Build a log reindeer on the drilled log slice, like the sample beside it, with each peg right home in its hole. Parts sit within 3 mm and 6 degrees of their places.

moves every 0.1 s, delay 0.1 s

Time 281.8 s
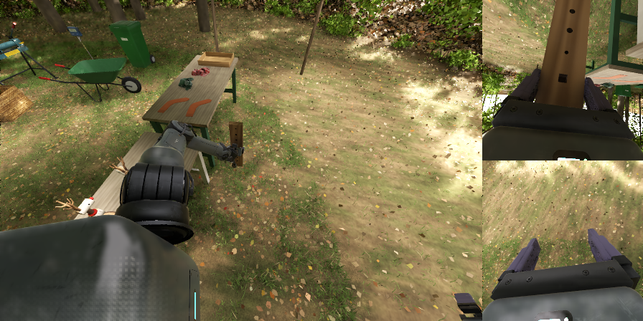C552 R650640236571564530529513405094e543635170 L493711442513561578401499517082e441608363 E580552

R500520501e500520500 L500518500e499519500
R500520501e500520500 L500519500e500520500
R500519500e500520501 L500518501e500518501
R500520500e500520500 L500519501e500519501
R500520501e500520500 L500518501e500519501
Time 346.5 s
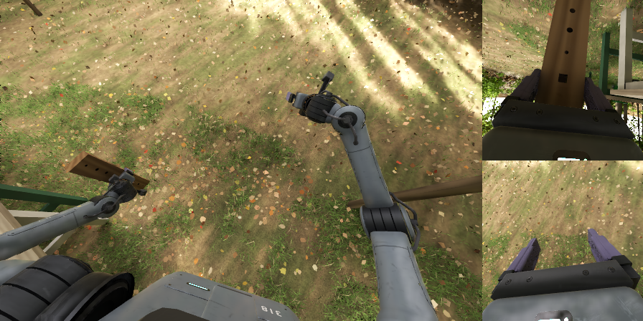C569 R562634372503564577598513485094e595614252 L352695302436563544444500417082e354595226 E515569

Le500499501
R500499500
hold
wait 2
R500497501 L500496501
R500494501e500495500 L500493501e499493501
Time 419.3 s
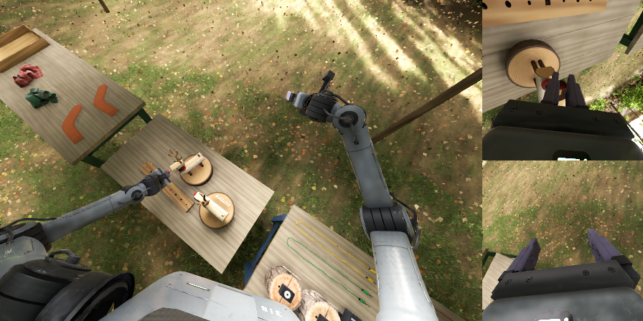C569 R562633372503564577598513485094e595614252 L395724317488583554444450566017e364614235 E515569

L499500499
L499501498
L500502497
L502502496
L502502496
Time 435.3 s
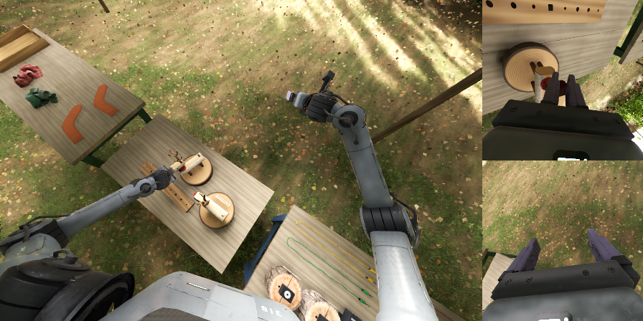C569 R562633372503564577598513485094e595614252 L399724319476586546441450563017e369620237 E515569

L501500501
hold
hold
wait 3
L501499500
hold
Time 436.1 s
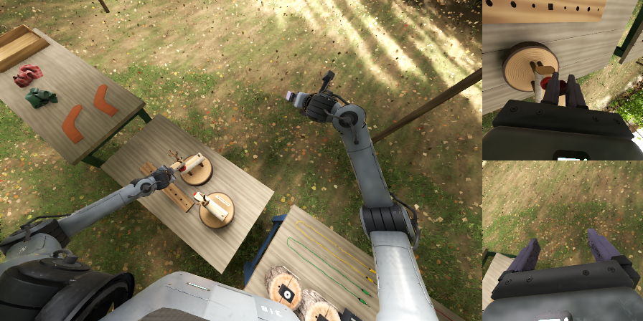C569 R562633372503564577598513485094e595614252 L399724319476586546441450563017e369621237 E515569

hold
L500500501
hold
hold
L501500500
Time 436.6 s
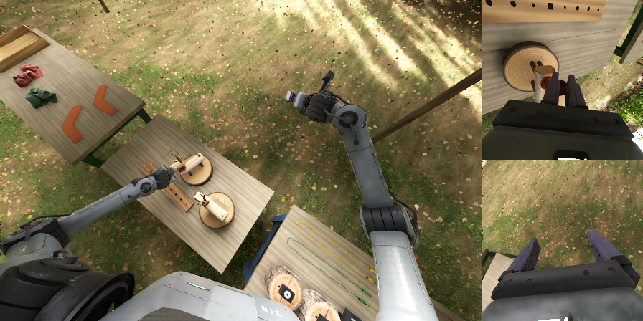C569 R562633372503564577598513485094e595614252 L399724320476586546441450563017e369621237 E515569

hold
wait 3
L499501500
hold
L499501499
hold
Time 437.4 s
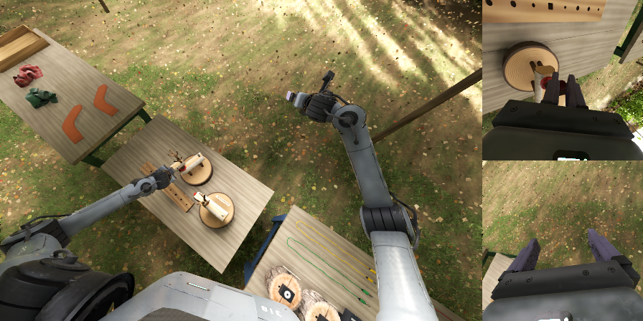C569 R562633372503564577598513485094e595614252 L399724319477586546441450563017e369621237 E515569

L499500499
hold
L499500500
hold
hold
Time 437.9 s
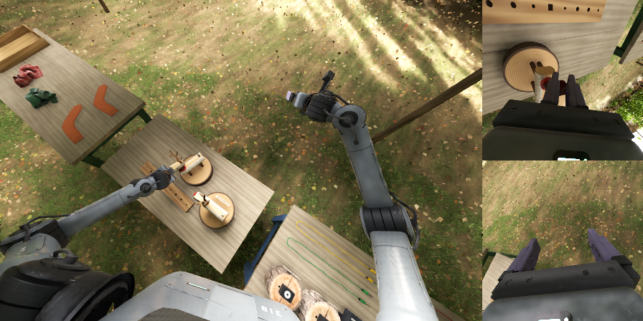C569 R562633372503564577598513485094e595614252 L399724319476586546441450563017e369620237 E515569

hold
L500500500500500500540
L500500500500500500540
L500500500500500500540
L500500500500500500540
L500500500500500500540
L500500500500500500540
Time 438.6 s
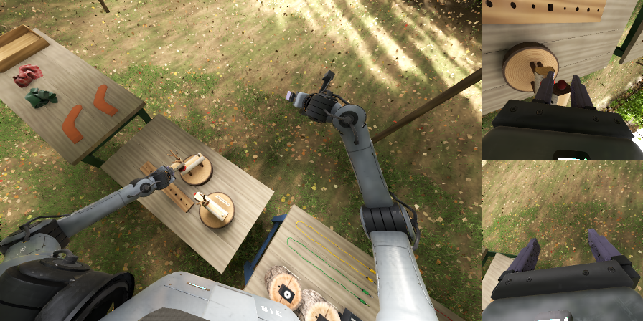C569 R562633372503564577598513485094e595614252 L399724319476586546441450563049e369620237 E515569

L500500500500500500540
L500500500500500500537
hold
hold
hold
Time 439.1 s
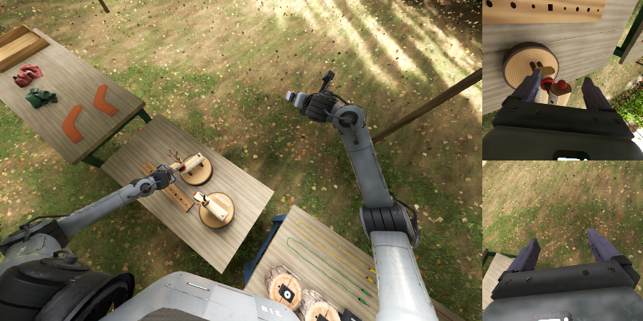C569 R562633372503564577598513485094e595614252 L399724319476586546441450563094e369620237 E515569

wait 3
L500499499
L499496496
L498490493
L496484489
L496480489500502501500
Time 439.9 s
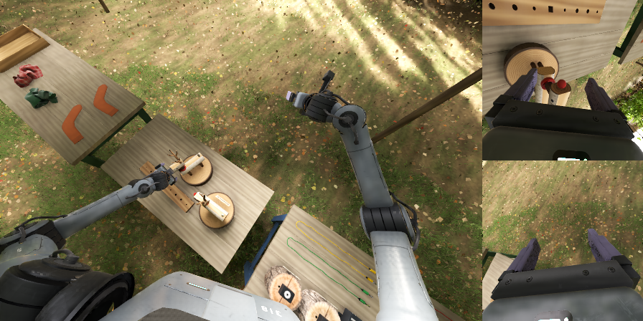C569 R562633372503564577598513485094e595614252 L398721317476586546441450563094e366616236 E515569

L498478492501505503500
L500480497502509505500
L501484501502513507500
L501487504502516508500
L502489505502517508500
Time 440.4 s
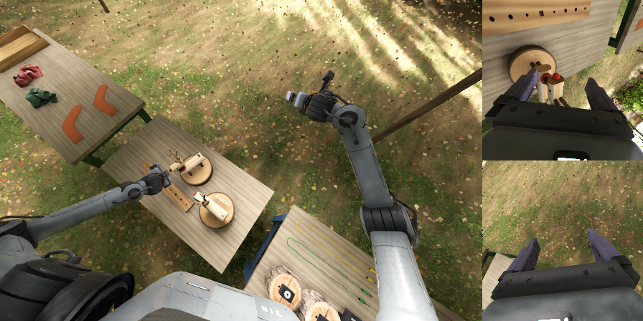C569 R562633372503564577598513485094e595614252 L397710314477582552456444570094e360606238 E515569

L503490505503517508500
L503490505503516508500
L503491505502516508500
L503491506503517508500
L503491505503517508500
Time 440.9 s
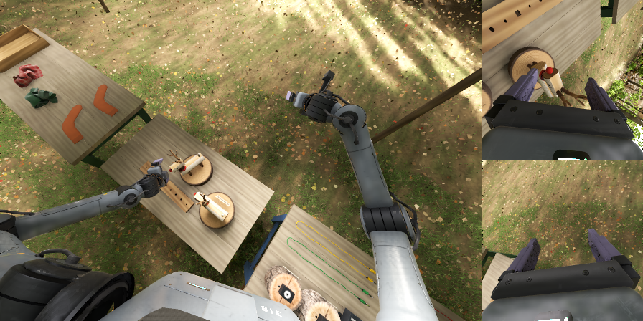C569 R562633372503564577598513485094e595614252 L399705317483577562489436576094e358601241 E515569

L503491504503517508500
L504491505503516508500
L504492505502516508500
L504492505502517508500
L503491505503517509500
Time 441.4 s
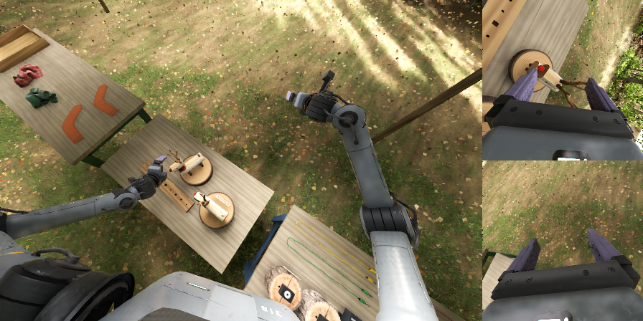C569 R562633372503564577598513485094e595614252 L401700320493572569524434571094e357596242 E515569

L503492504503516508500
L504492504502516508500
L503492504502517508500
L504492504503517508500
L504492504503516508500
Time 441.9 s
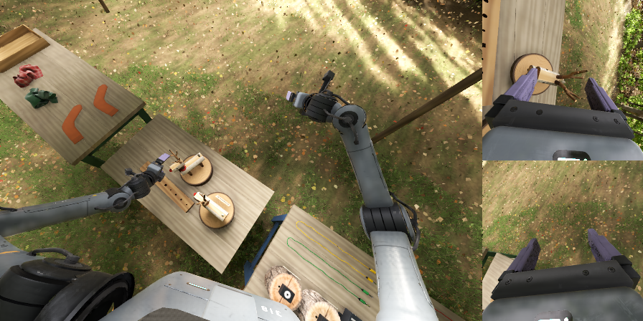C569 R562633372503564577598513485094e595614252 L403696322504568573555437555094e355590244 E515569

L504493504503516508500
L503493504502517508500
L504494503502517508500
L504493503503516508500
L504494503503516508500
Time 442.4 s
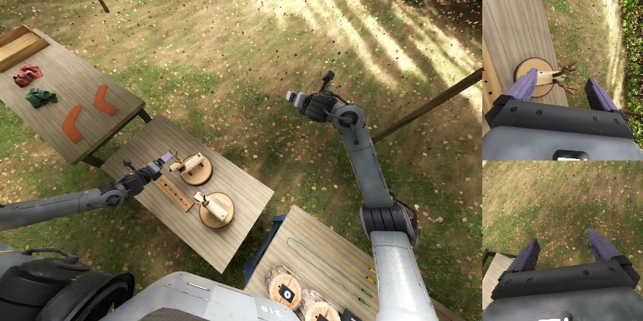C569 R562633372503564577598513485094e595614252 L405692324517566573578446530094e355585245 E515569

L503494503502517508500
L503494504502517508500
L504494504503516508500
L504494503503516508500
L504494502502517508500
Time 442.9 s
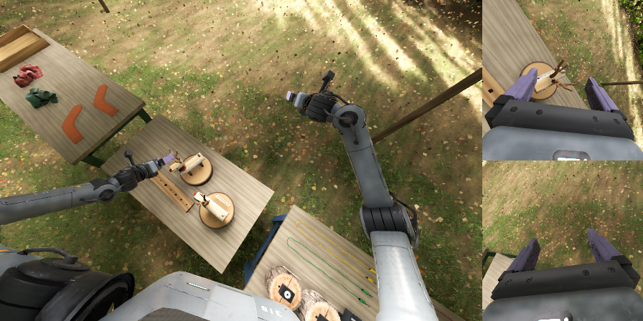C569 R562633372503564577598513485094e595614252 L407688326529566569591458501094e354580247 E515569

L503494503502517508500
L503494503502516509500
L503495503503516509500
L504495502503517508500
L503495502502517508500
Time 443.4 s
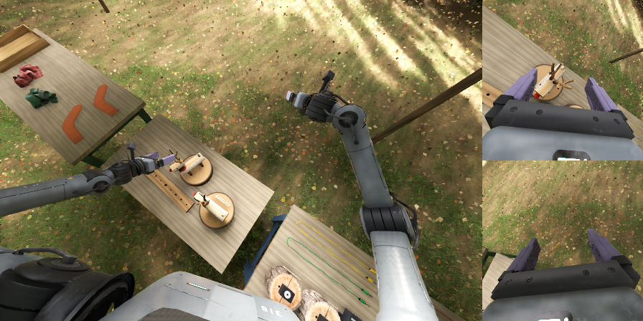C569 R562633372503564577598513485094e595614252 L409685328539569561592475470094e354576248 E515569

L503495503502516508500
L503496502502516508500
L503497502502516508500
L503497502502517508500
L503498502502516508500
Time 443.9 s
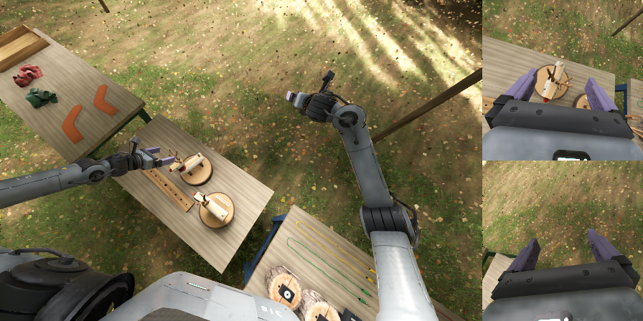C569 R562633372503564577598513485094e595614252 L411683329546573550580490441094e354575249 E515569

L502501502502514507500
L501503502502511505500
L501504501501507503500
L501504500
hold
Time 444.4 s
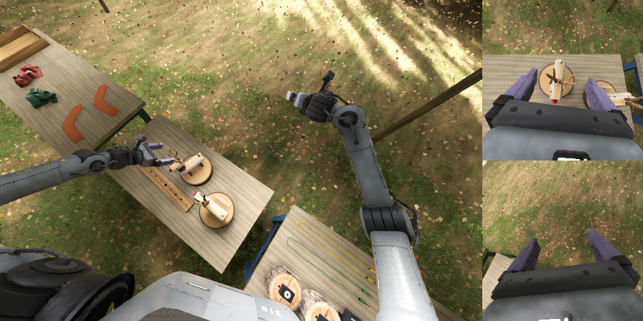C569 R562633372503564577598513485094e595614252 L411684330548576543567499426094e355578249 E515569

L499500500500500501500
hold
hold
L501500500500497499484
L501499500500494499500
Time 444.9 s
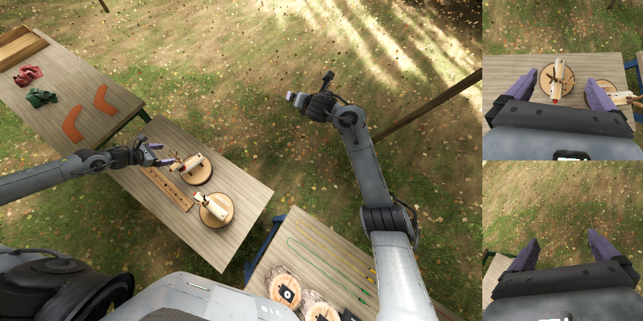C569 R562633372503564577598513485094e595614252 L411684330547577543567500426094e355578249 E515569

L502499498500490500500
L502499498500486500500
L504499498501484499500
L504499499501483499500
L503500498500482499500
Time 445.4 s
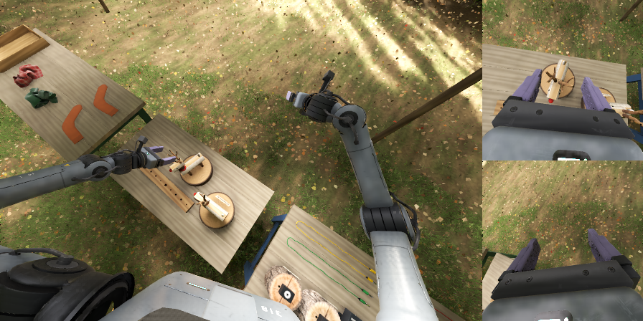C569 R562633372503564577598513485094e595614252 L413684329537576554583499444078e354577249 E515569

L503500498500482499500
L503500498501483499500
L503500498501483499500
L503501497500482499500
L503501497500482499500
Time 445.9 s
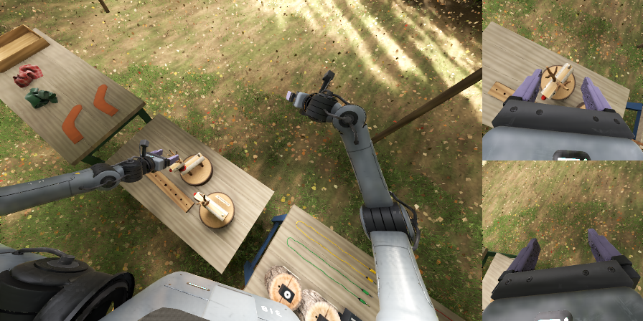C569 R562633372503564577598513485094e595614252 L414684328518575564597498475078e355581248 E515569

L502501498501482500500
L502501497501482500500
L503502497500483499500
L503502497500483499500
L503502497500482499500
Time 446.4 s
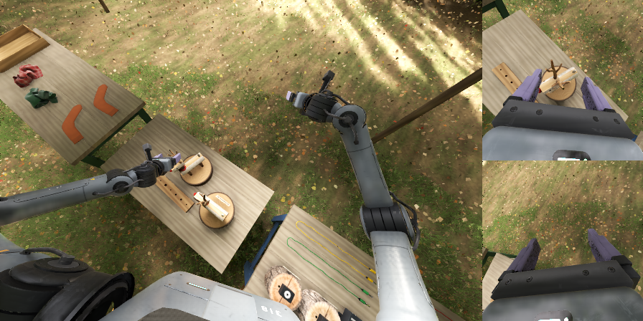C569 R562633372503564577598513485094e595614252 L416684326497575567600496509078e357592247 E515569

L503502496501482499500
L502502496501482500500
L502503495500483500500
L502505496500485499500
L502507497500487499500
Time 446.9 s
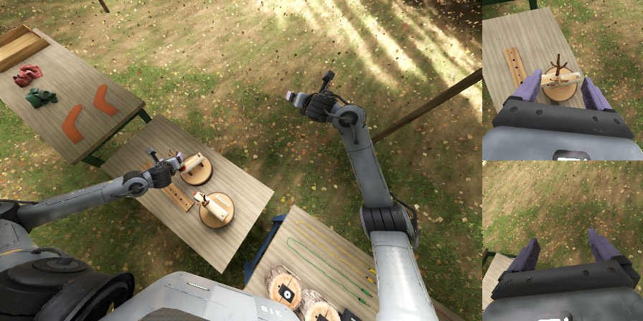C569 R562633372503564577598513485094e595614252 L417686324476574563591495541078e362606246 E515569

L502507498500491500500
L501505499500495500500
hold
L500501500
hold
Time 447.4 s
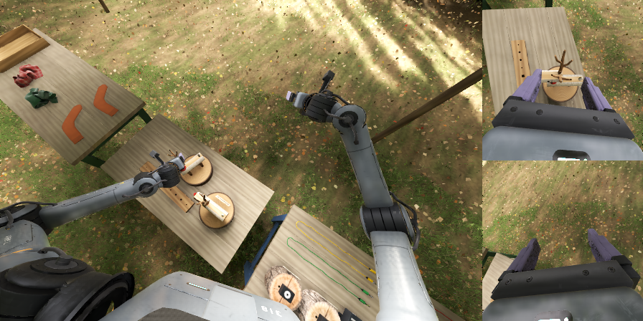C569 R562633372503564577598513485094e595614252 L418688323469574559585494552078e365610246 E515569

hold
L499504501500500500488
L498508504
L498514507
L497519508500501500500
L497519508
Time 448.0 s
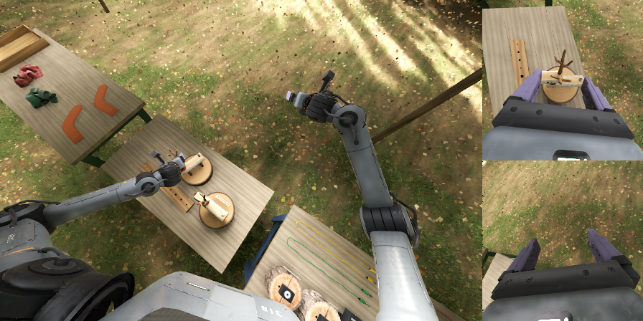C569 R562633372503564577598513485094e595614252 L417693325469575559585494552076e366612248 E515569

L497516507501501500500
L498512505
L499507503500500500500
L499503501
L500501500
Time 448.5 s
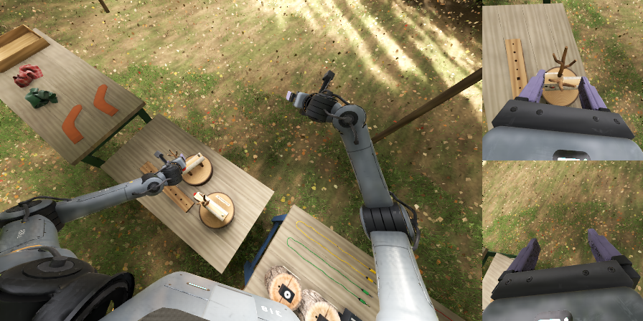C569 R562633372503564577598513485094e595614252 L416700328470574560586494551066e368614250 E515569

hold
hold
L500500500500500500497
L500500500500500500496
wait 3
L500500500500500500497
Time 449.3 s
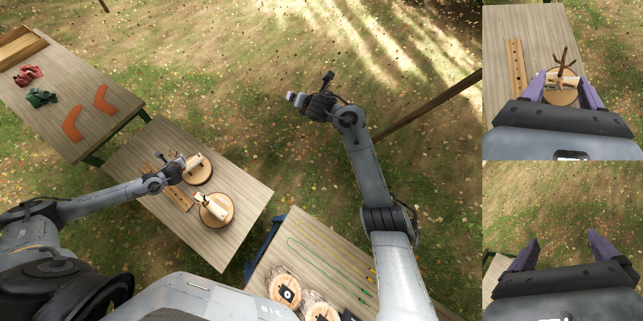C569 R562633372503564577598513485094e595614252 L416700328470574560586494551062e368614250 E515569

hold
L500500500500500500497
hold
L500500500500500500497
hold
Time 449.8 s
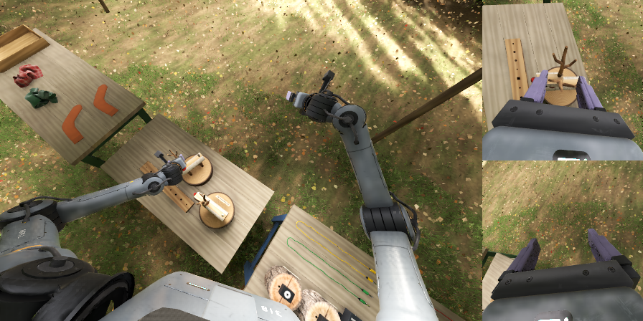C569 R562633372503564577598513485094e595614252 L416700328470574560586494551053e368614250 E515569

L500500500500500500497
hold
L500500500500500500497
hold
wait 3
L500500500499498500496
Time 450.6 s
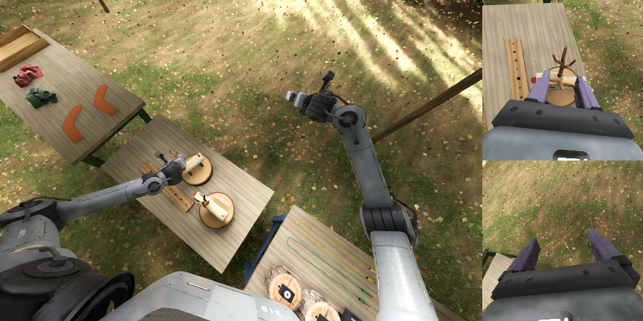C569 R562633372503564577598513485094e595614252 L416700328470574560586494551049e368614250 E515569

L500500501499496500509
L501500501499496500500
L501500501499496500500
L501500501499496500500
L501500501498496500497
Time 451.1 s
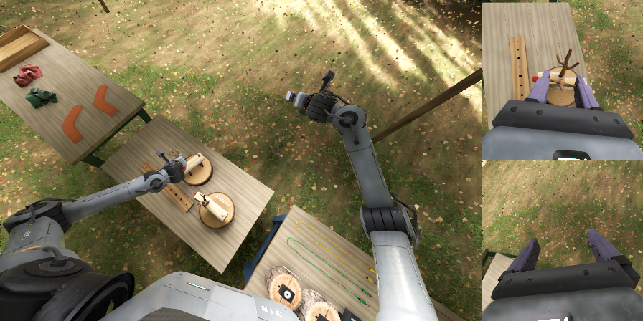C569 R562633372503564577598513485094e595614252 L416700329465575556582495557049e371618249 E515569

L501500501498496501509
L501500501499496501500
L501499502499496500500
L500500502499495500500
L500500501499495500500
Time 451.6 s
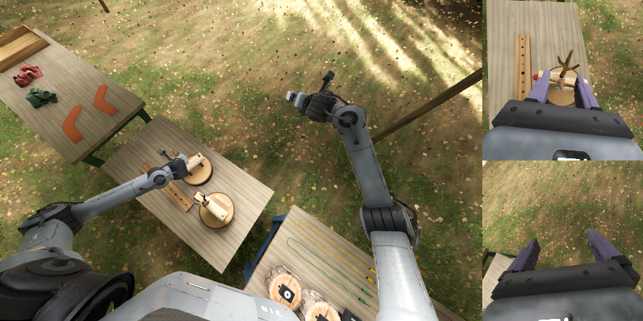C569 R562633372503564577598513485094e595614252 L416700329460577550577498564049e374623247 E515569

L501500501499496500500
L501500500499498500500
L500500500
hold
hold
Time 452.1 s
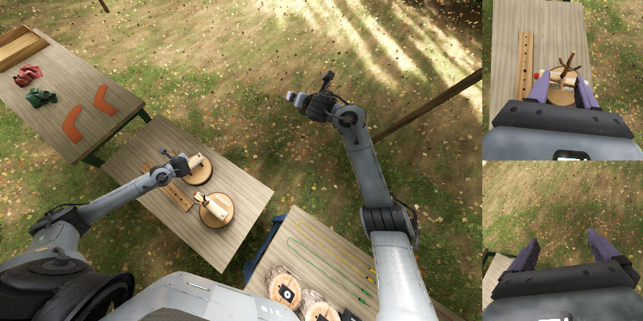C569 R562633372503564577598513485094e595614252 L416700330458577548574499567048e376626246 E515569

hold
L500500500500499500500
L500500500500497500500
L501500500500497500500
L501500500500497500500
L500500500501497500500
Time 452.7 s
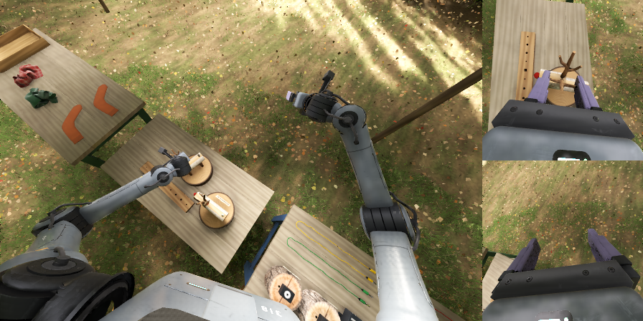C569 R562633372503564577598513485094e595614252 L416700329456577546572499570048e378627246 E515569

L500500500501497499500
L499500500500498499500
hold
hold
hold
L501500501500500500524
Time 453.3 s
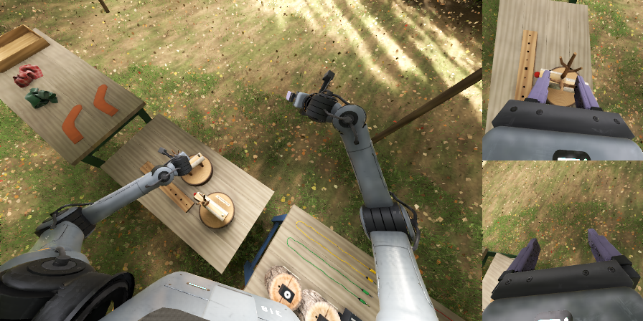C569 R562633372503564577598513485094e595614252 L416700329455577545569498572048e378628246 E515569

hold
L500500500
hold
hold
hold
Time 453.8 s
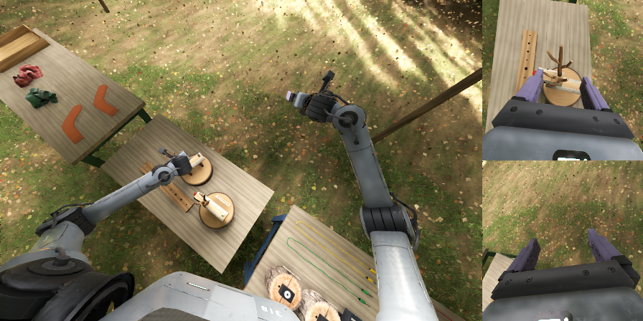C569 R562633372503564577598513485094e595614252 L416700330455577545569498572072e378628246 E515569

hold
hold
hold
L500500500500500500480
hold
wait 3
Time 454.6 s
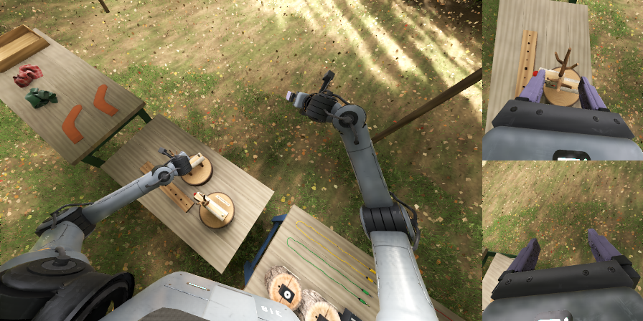C569 R562633372503564577598513485094e595614252 L416700330455577545569498572052e378628246 E515569

hold
hold
hold
L500500500500500500526
hold
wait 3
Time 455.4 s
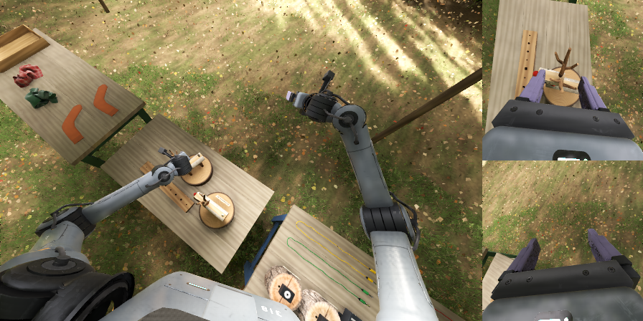C569 R562633372503564577598513485094e595614252 L416700330455577545569498572078e378628246 E515569

hold
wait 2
L501496499
L503491498
L503482497500502500500
L504472496500504500500
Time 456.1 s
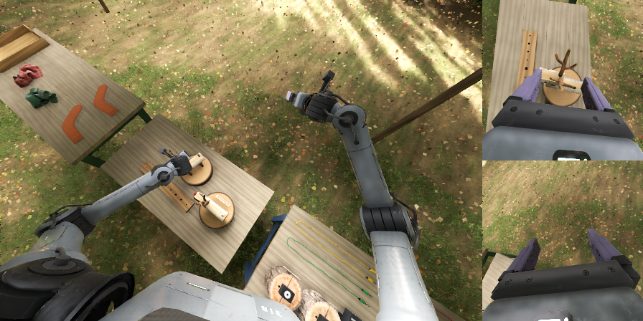C569 R562633372503564577598513485094e595614252 L417697329456577545570498572078e377628245 E515569

L502466498500509501500
L500464500500513500500
L497467502500517500500
L497473502500519500500
L498478503500519501500
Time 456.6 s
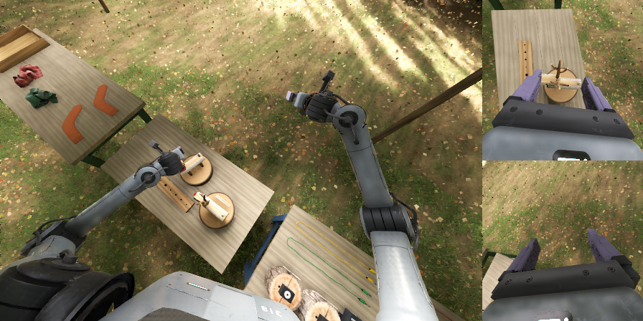C569 R562633372503564577598513485094e595614252 L417679329467577554585498553078e375628231 E515569

L498482503501519501500
L497485503501519500500
L496487503500519500500e514513478
L497490502500518500500
L498492501500518500500
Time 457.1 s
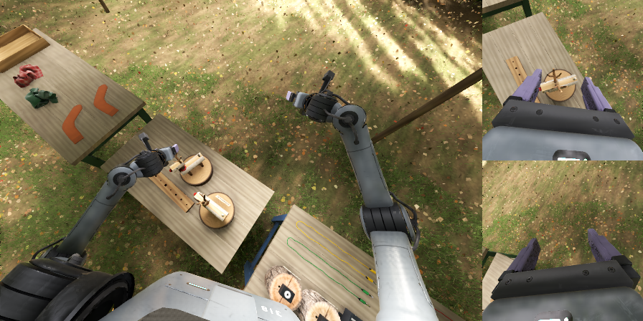C569 R562633372503564577598513485094e595614252 L416670330488577563598499520078e379633219 E515569

L497494501500519500500
L498496501500519500500
L498498501500519500500e487487500
L497500501500519500500
L497502500500519500500
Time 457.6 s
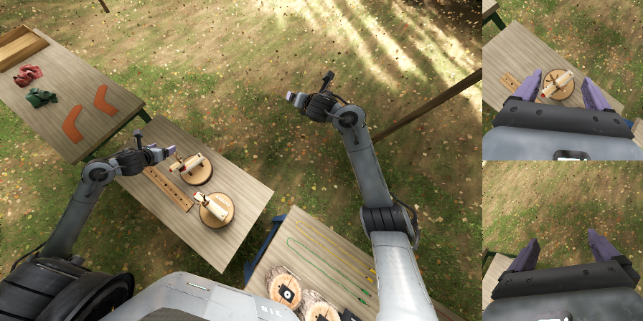C569 R562634372503564577598513485094e595614252 L414668330511577563599499483078e372626218 E515569

L497504500500519500500
L498506500500519500500
L497508500500519500500
L497512499500519500500e495494508
L497516499500518500500
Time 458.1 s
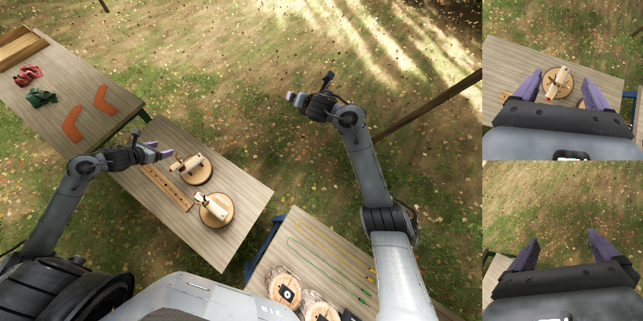C569 R562633372503564577598513485094e595614252 L413671330533577555586500449078e367620221 E515569

L498521499500517500500
L497524500500516500500
L498523499500512500500
L499517499500506500500
L499509500500502501500
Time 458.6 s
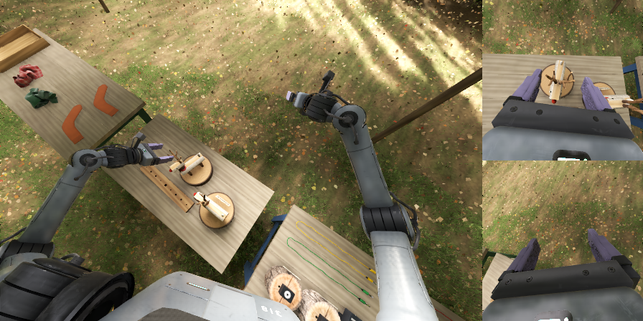C569 R562633372503564577598513485094e595614252 L412683330547577544568500427078e366618227 E515569

hold
L500500500500500500500
hold
L500500499500500500516
hold
L500500500
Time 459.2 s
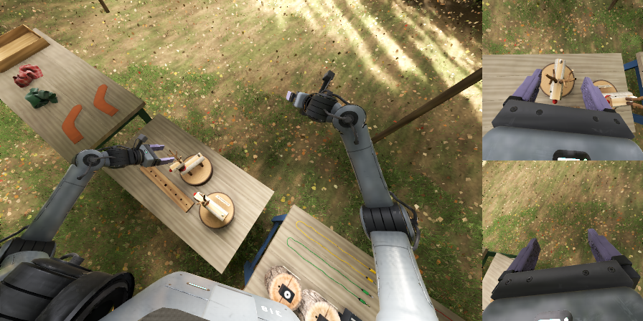C569 R562633372503564577598513485094e595614252 L411684330547577543568500426078e366618227 E515569

hold
hold
hold
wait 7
L501504501
L503509503
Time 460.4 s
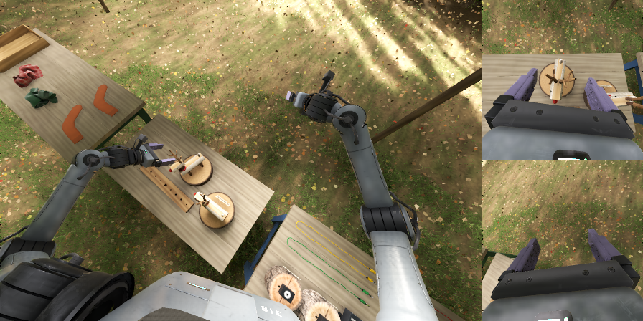C569 R562633372503564577598513485094e595614252 L411684330547577543568500426094e366619228 E515569

L505516505
L507520506
L509521504
L509517501
L508511497e507509497
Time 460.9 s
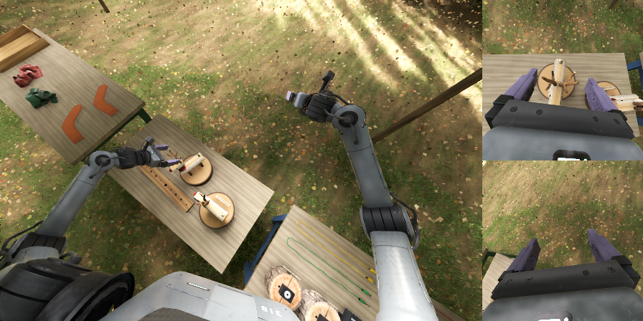C569 R562633372503564577598513485094e595614252 L415694332547577543568500426094e370623231 E515569

L507505494
L507501493
L506500493
L504500495
L503500497
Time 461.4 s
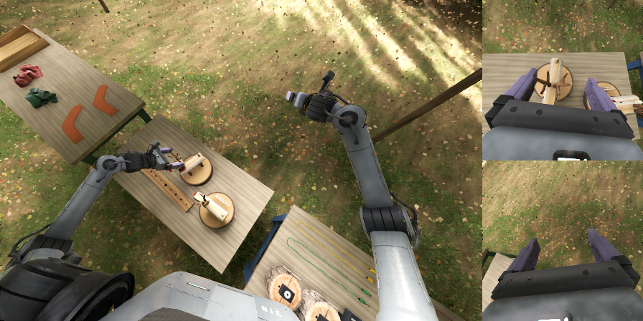C569 R562633372503564577598513485094e595614252 L419696329547577543568500426094e371625228 E515569

hold
L500500500
L498500501
L497500503
L497500504
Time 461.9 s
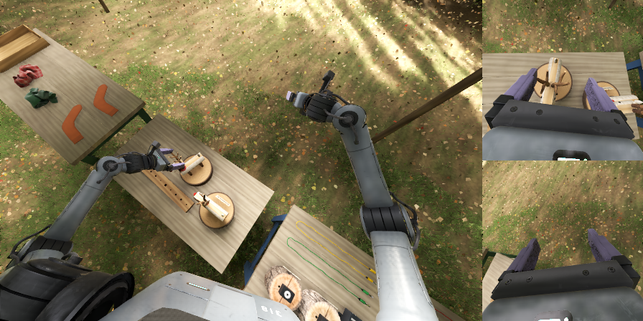C569 R562633372503564577598513485094e595614252 L419696329547577543568500426094e371625228 E515569

L497500503
L497500504
L496500505
L493500508
L491500510
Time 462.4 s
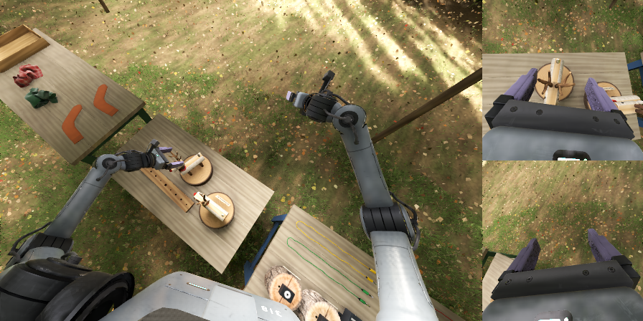C569 R562633372503564577598513485094e595614252 L417696331547577543568500426094e371624231 E515569

L490499511
L491500510
L492500509
L493500508
L494500506
